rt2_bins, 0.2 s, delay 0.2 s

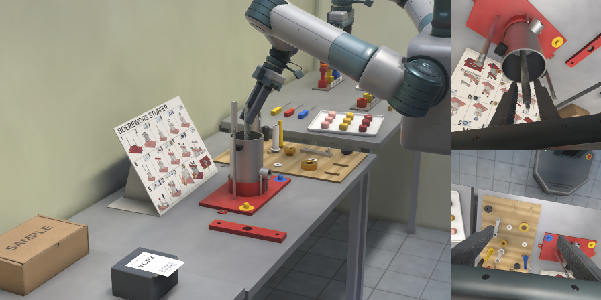R 423 -308 385, 0 0 -100, 0 100 0, 128. L 625 -20 245, 35 36 -87, -71 70 0, 32. Camera -260 1982 884, 41 -85 -32, -90 -43 0

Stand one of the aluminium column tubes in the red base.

0 140 127 139 126 126 116 116 127 129 157 124 132 128 192
